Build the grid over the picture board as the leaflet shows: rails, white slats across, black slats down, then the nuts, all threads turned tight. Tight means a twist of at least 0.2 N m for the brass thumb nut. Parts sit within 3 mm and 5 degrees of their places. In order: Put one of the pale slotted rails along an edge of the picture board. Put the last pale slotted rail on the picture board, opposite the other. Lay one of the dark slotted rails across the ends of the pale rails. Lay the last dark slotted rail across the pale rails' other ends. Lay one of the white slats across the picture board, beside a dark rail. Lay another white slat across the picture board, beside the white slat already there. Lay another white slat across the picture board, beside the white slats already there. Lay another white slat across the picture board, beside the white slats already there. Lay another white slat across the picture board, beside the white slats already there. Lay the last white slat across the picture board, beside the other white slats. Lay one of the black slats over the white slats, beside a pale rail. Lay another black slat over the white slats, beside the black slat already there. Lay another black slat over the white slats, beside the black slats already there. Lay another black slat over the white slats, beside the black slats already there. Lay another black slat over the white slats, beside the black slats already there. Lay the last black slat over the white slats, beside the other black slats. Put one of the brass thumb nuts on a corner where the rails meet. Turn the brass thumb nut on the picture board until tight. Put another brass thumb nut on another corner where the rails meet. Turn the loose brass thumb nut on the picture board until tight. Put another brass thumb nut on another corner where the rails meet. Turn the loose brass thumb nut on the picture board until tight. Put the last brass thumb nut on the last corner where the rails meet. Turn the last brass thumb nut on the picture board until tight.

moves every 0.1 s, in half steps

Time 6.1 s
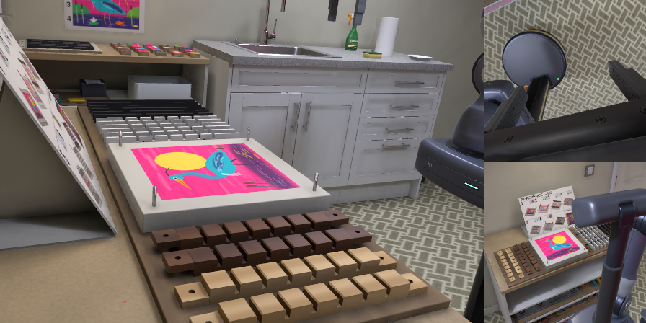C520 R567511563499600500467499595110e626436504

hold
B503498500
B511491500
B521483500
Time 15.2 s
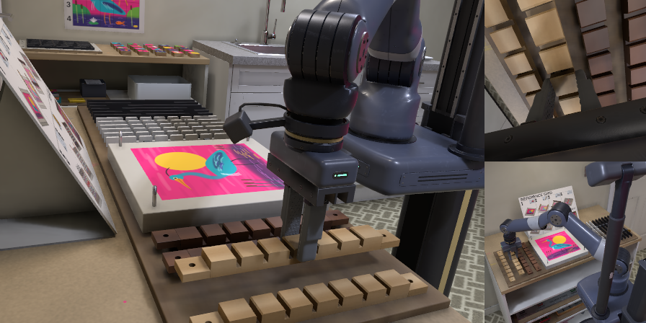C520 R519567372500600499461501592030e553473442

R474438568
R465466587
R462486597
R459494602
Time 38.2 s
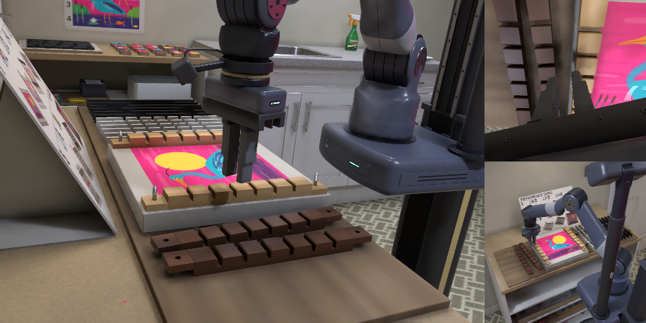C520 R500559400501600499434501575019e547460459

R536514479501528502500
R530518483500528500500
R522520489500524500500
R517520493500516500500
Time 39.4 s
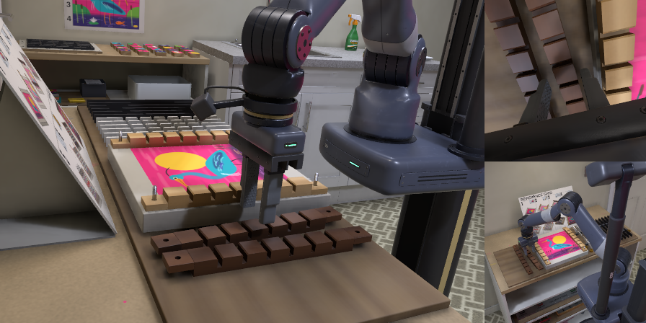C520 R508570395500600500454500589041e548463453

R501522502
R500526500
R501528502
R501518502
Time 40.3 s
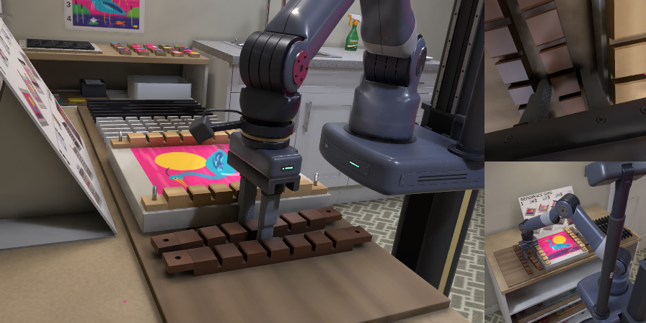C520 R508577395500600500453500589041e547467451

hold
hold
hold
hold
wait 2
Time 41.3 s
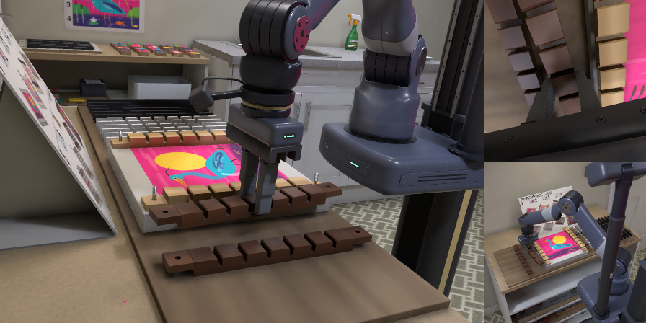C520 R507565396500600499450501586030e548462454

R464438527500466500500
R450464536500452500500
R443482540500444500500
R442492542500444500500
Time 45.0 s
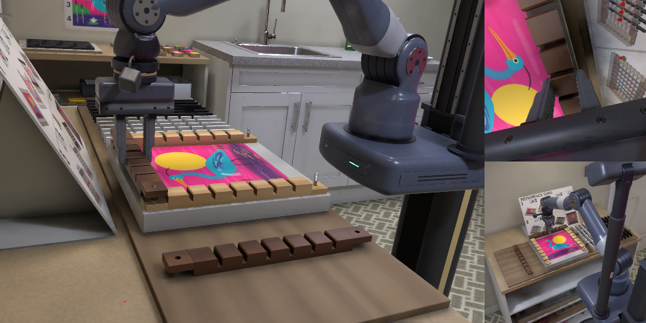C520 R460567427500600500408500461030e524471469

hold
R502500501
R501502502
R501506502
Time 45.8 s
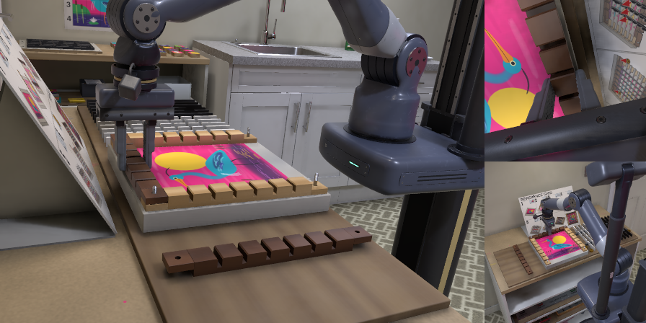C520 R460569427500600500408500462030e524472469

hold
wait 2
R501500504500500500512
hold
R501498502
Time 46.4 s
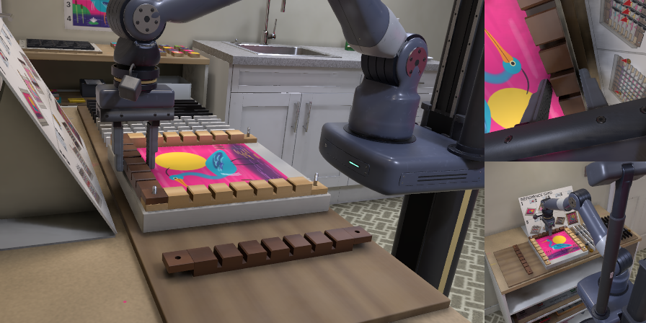C520 R460569427500600500408500462042e524472469

hold
R504484501
R508462498
R521452486499512502500
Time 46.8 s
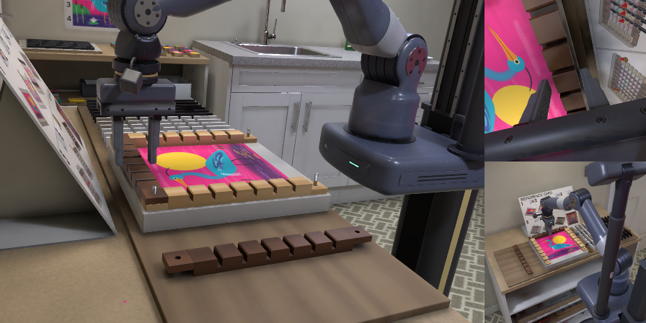C520 R461565427500600500408500461042e525470469

R541462469501532502500
R558476456500548500500
R564490450500554500500
R566498449500556500500
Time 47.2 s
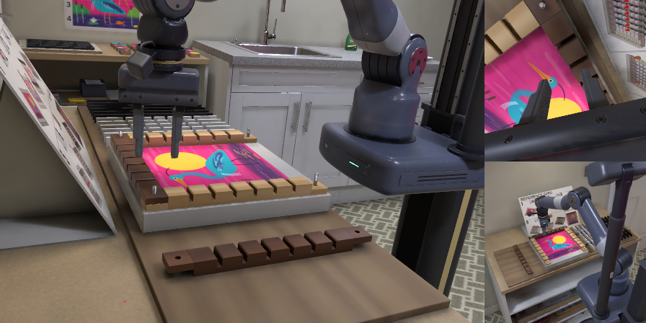C520 R472560418499600500400499493042e533465466

R566498449500556500500
R565498452500556500500
R565498452498556501500
R564498450498556501500
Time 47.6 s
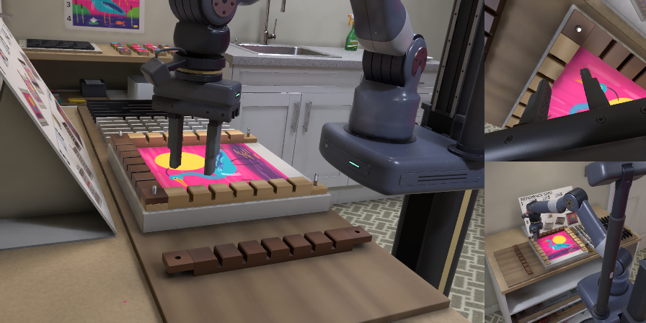C520 R486560406499600500406499535042e540463460

R566498449499558498500
R566498449499558498500
R564500450500556500500
R564504450500556500500
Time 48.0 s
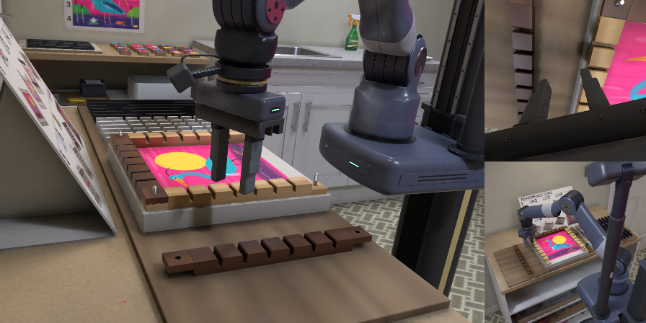C520 R501560394500600500430500572042e546463455

R560508455498552501500
R553514461498544501500
R543520469500534500500
R529522479500522500500
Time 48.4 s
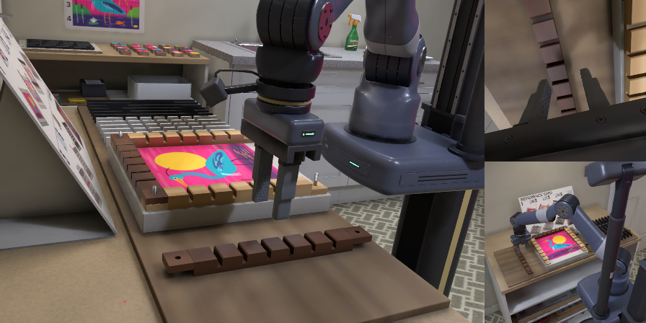C520 R511563385500600500456500590042e551466449

R516522489
R505516496
R502508501
hold
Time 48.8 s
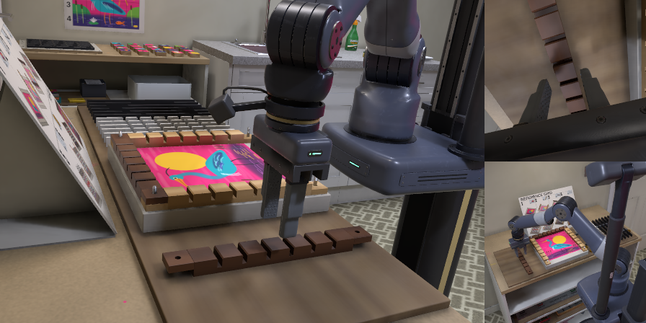C520 R514568383500600500462500592042e551467447

hold
hold
hold
R500508500
R500518500498500499500
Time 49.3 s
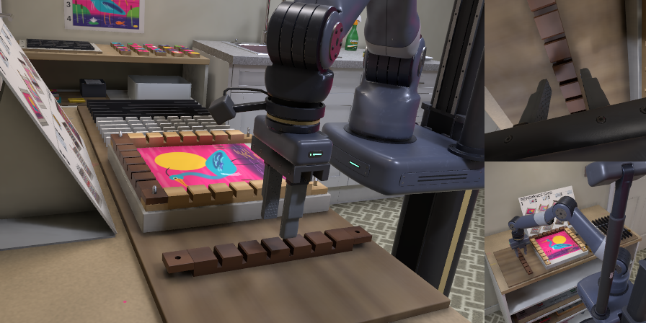C520 R514568382500600500462500592042e551468447

R501522502
R501524502
R501528502
R501528502
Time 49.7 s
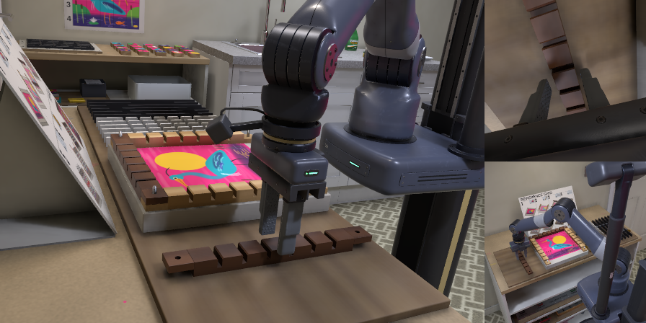C520 R514574382500600499462501592042e550470445

R501518502
R501506502
R501500502
R501498502498500501460
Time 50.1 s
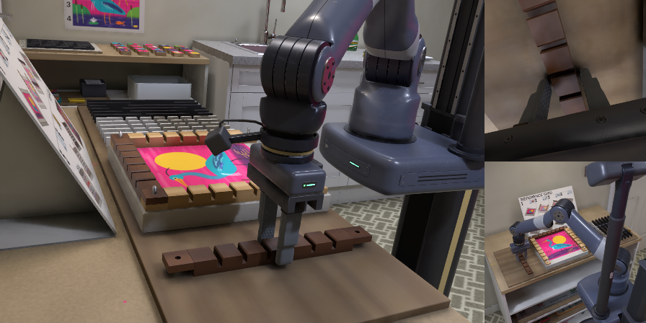C520 R514577382500600499462501592042e550472445

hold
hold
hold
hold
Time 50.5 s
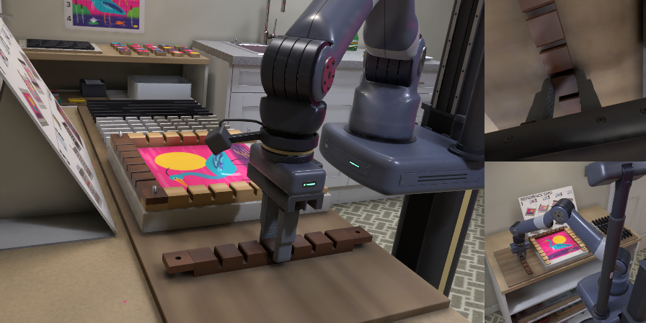C520 R514577382500600499462501592030e550471445

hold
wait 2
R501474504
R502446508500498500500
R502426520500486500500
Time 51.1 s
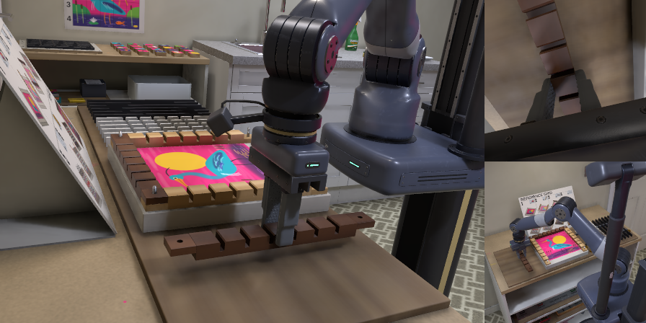C520 R514569383500600499460501592030e551468447

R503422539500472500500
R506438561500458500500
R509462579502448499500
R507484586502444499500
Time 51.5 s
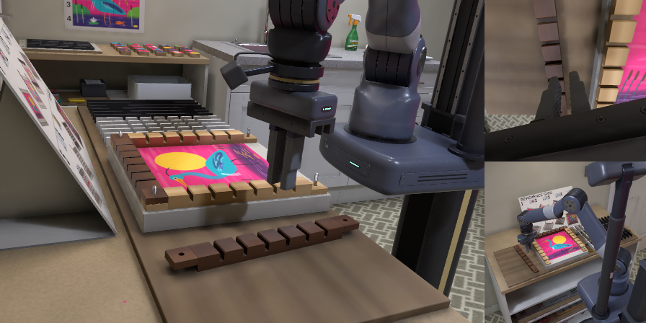C520 R515558397500600499431501573010e554456458

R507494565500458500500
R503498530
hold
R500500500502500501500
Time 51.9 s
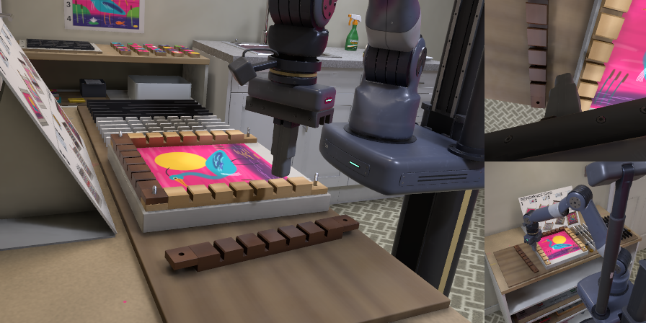C520 R516558403500600499422501563000e555452463

hold
hold
hold
R500504492500508500540
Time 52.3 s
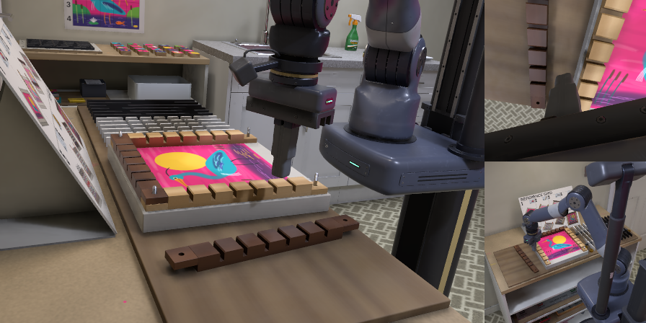C520 R516558403500600499423500563000e556453462

R497512482500516500540
R495520470500524500540
R494522464500528500500
R493522462500530500500
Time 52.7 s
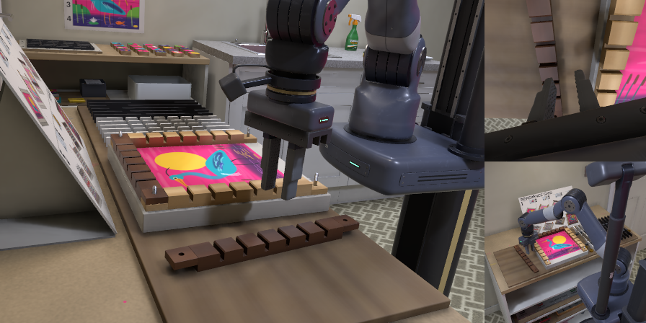C520 R515563395500600500436500577032e553457457

R494520466500528500500
R498518471498524501500
R498514478498518501500
R497508484500512500500
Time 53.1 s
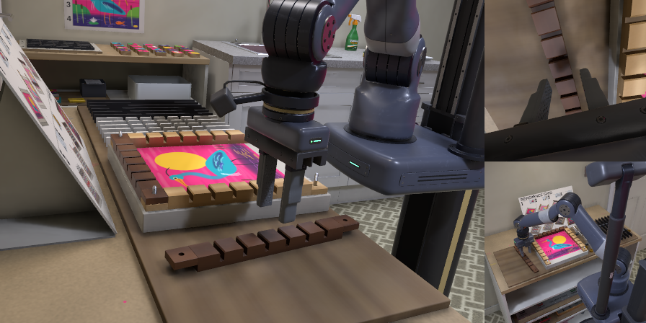C520 R514567389500600500449500586041e552463452

R499506490500508500500
hold
hold
hold
hold
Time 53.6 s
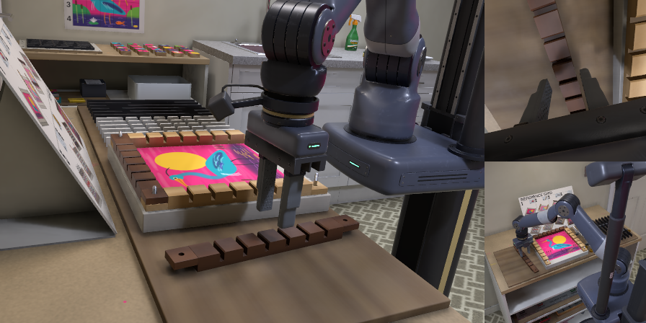C520 R514567388500600500452500587041e551464450

R501508502
R500520500498502501500
R500524500
R501522502
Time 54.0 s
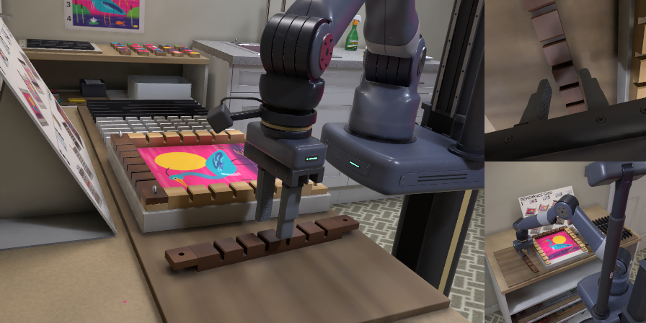C520 R514572388500600499452500588041e550466449

R501526502
R501528502
R501518502
R501506502
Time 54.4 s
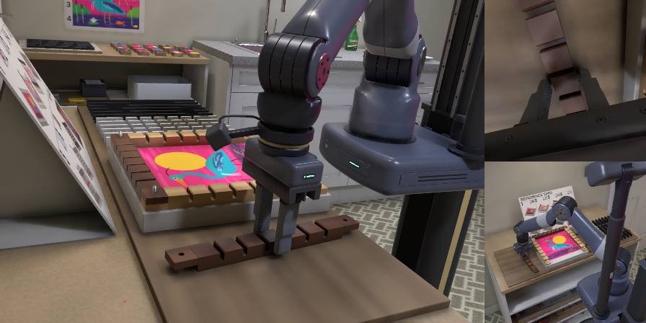C520 R513577388500600499452501588041e549468447

hold
hold
R501498502500500500460
hold
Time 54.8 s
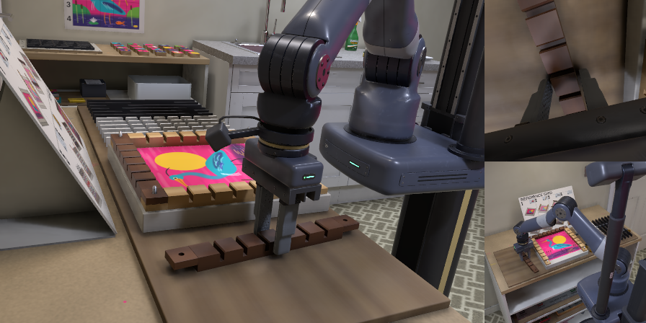C520 R513577388500600499452500588034e549469447

hold
hold
hold
hold
R501472504
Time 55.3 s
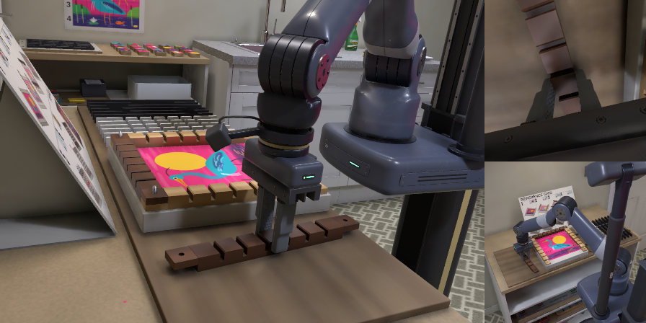C520 R514576388500600500452500588030e549469447

R500442508498498501500
R503422524498484501500
R505420544500466500500
R507442567502452499500
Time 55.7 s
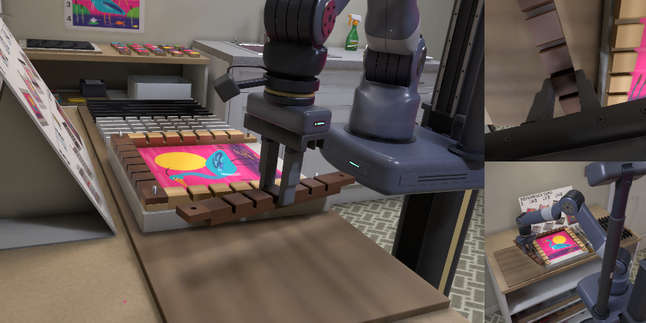C520 R514561394499600498437501578029e553459455

R510466585502442499500
R511484593502440499500
R509494595500440500500
R510498597500440500500
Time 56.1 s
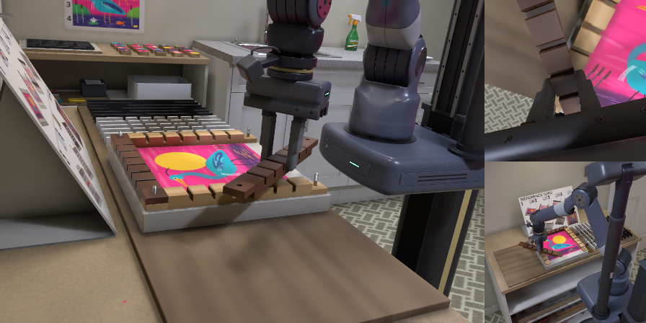C520 R516558414500600499409500542029e556449468

R511498595502440499500
R511498595502438499500
R509500595502438499500
R509502595500440500500
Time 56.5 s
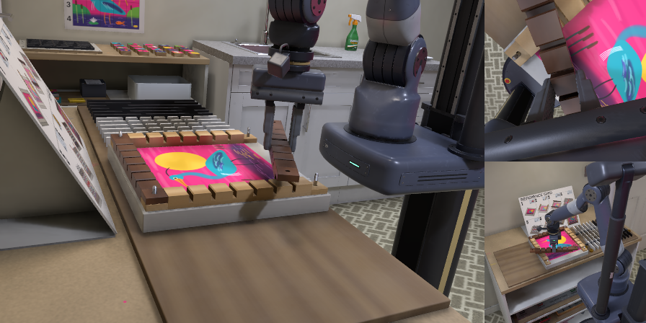C520 R518558435500600499400500496029e560442480

R510502589500444500500
R510504576502450499500
R507508560502460499500
R504514543500478500500
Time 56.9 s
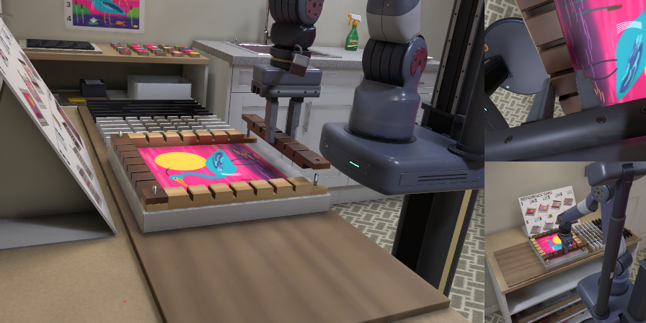C520 R520560450500600500407500463029e563439488

R504514526500494500500
R501508512
hold
hold
hold
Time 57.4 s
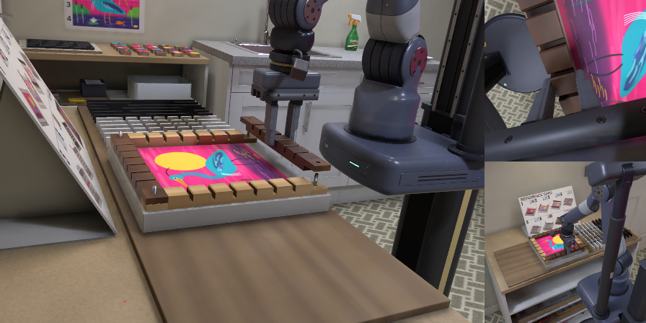C520 R520562453500600500407500462029e563439489

R500502500
R501506498
R501506498
R500506500499500502500
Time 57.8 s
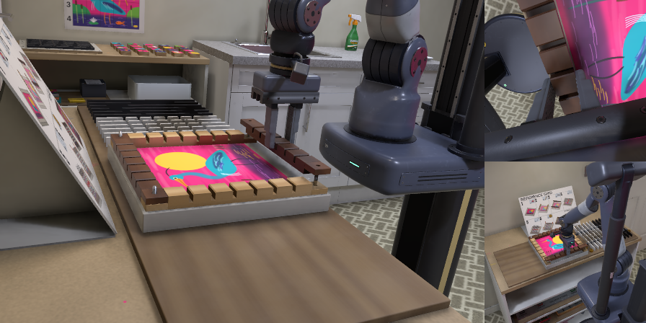C520 R520563452500600500407500462029e562439488

R501508502
R501512502500500500500
hold
hold
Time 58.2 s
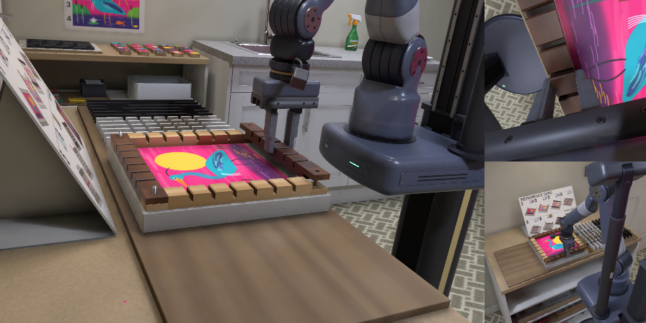C520 R520565452499600500407499462029e561440487

hold
R501502502
R502506501
R502508501
R501506502
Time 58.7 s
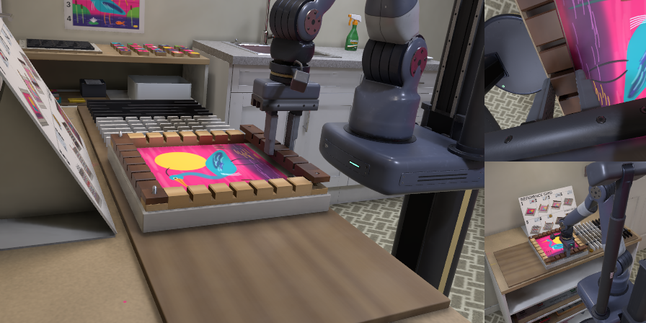C520 R521566452499600500407499462029e560440486

R499504502
hold
hold
R501502502
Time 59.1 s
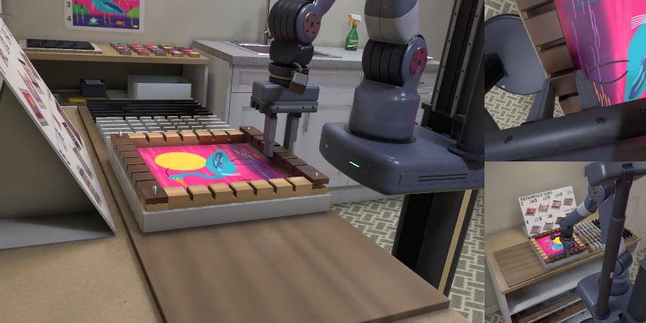C520 R520567452499600500407499462029e559441486

R501508502
R500510500
R500506500
hold
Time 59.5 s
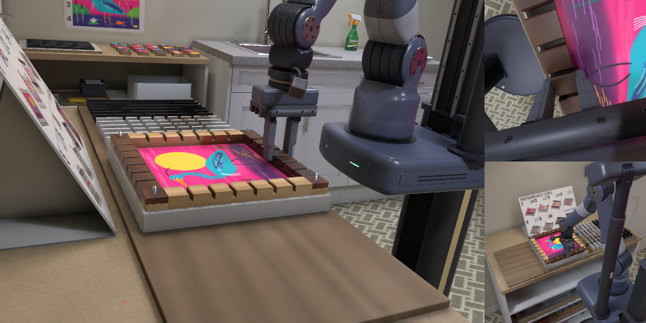C520 R520569452499600499407499462029e558441485

hold
R501500502500500500512
hold
hold
